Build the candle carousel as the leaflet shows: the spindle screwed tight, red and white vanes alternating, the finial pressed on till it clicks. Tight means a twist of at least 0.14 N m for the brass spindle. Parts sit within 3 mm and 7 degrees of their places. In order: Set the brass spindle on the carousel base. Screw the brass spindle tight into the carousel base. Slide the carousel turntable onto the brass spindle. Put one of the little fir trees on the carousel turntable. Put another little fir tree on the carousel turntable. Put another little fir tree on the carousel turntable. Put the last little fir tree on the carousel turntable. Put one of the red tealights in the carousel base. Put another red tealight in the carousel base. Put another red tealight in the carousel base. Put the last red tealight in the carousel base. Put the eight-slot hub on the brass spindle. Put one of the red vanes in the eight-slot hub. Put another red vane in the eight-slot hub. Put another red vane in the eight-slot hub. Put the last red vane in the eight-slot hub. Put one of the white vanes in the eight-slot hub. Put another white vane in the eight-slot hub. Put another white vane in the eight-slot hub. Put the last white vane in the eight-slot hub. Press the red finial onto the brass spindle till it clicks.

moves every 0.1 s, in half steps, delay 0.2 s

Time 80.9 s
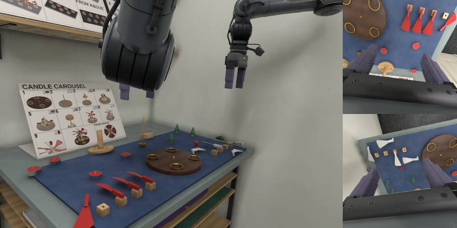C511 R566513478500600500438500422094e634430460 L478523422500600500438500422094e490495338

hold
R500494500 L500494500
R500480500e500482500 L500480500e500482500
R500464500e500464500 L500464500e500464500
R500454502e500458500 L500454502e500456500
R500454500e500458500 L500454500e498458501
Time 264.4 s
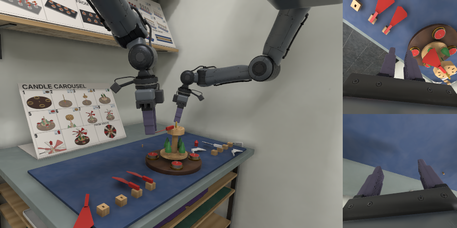C511 R513561526483598501493500400074e591492473 L489547411514599504514494599022e453444350

L472550438497552512500
L480566456498540510500
L486574472499526506500
L494568484500514502500e509524513
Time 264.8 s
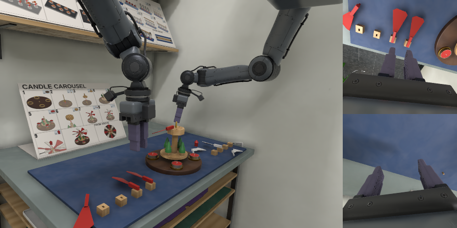C511 R513561526483598501493500400074e591492473 L483556397505600498554499584022e453443343

L498554493502506500500e506520516
L498530500e504512507
hold
hold
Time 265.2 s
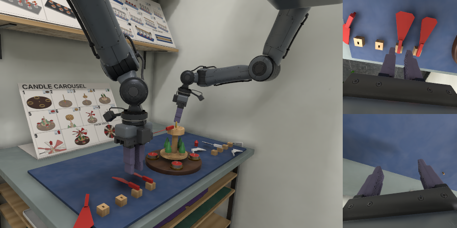C511 R513561526483599501493500400074e591492473 L481570394503600498562500579022e455448345

hold
L502526499
L503550497
L504548499502500499500
L502534500
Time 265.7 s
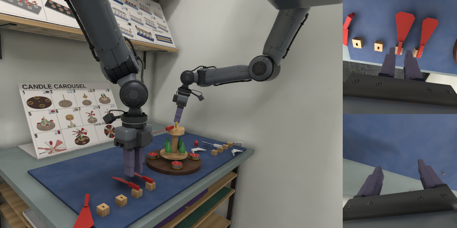C511 R513561526483598501493500400074e591492473 L481573394503600498562500579022e456450346

L499518498
hold
hold
L500500500500500500478
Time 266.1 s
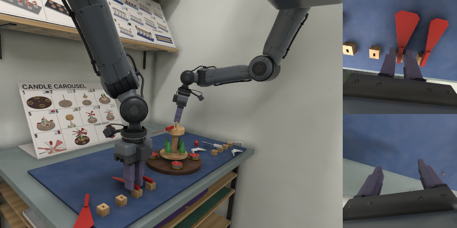C511 R513561526483599501493500400074e591492473 L482581394504600499562498579022e459455348

hold
hold
hold
hold
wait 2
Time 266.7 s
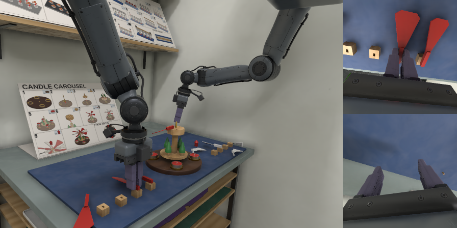C511 R513561526483599501493500400074e591492473 L482581394504600499562498579008e459455348

hold
L500484502
L500464500
L500444500
L501426502
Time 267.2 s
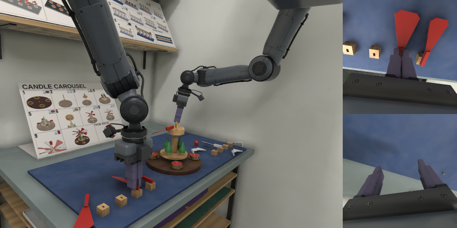C511 R513561526483599501493500400074e591492473 L482579394504600499562498579007e458454347

L503406511500506500500
L511394521500516500500
L524404547500532500500e478462538
L536422574500550502500
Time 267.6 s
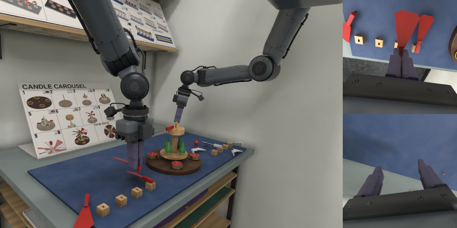C511 R513561526483598501493500400074e591492473 L482563395504600500563498578007e455446342

L543444593500562502500
L549464596500566500500
L549476596500566500500
L548482598500566500500
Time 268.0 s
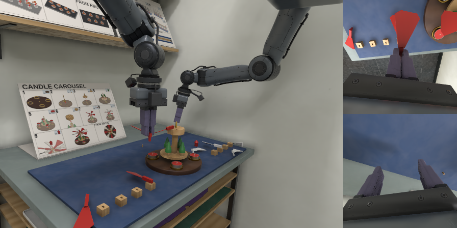C511 R513561526483599501493500400074e591492474 L489545409502600499586498551007e451440356

L548484598502564500500
L548486598502564500500
L546486598501566502500e539484610
L547486596502566500500e545480603
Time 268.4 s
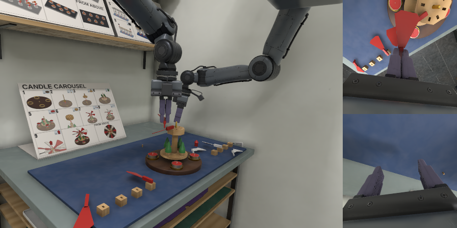C511 R513561526483599501493500400074e591492473 L500541431502600499600498503007e455440382

L545496593502562500500
L541510584502556500500
L528528556502538500500
L512540526502518500500
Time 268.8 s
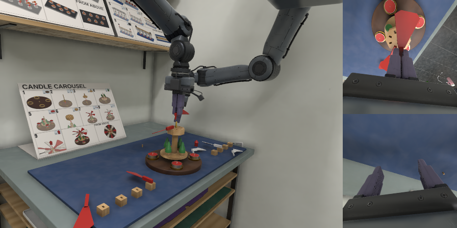C511 R513561526483599501493500400074e591492474 L511539452500600499589499454007e465437405

L502528507502506500500
L500510500
hold
hold
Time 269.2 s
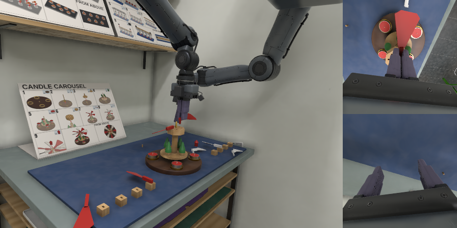C511 R513561526483599501493500400074e591492473 L515545460500600500579500438007e472440412

hold
L499504498
L497508497
L499510498
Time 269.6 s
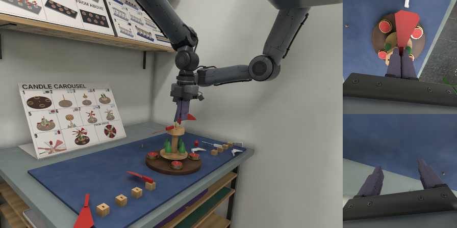C511 R513561526483598501493500400074e591492473 L515545460500600500579500438007e472440412

L500510498
L500510500
L500510500
L500512500
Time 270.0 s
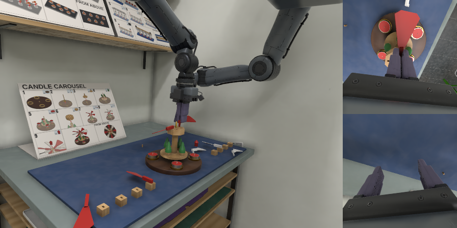C511 R513561526483599501493500400074e591492473 L515547459500600500579500438007e473441411

L500512500
L500510500
L500510500
hold
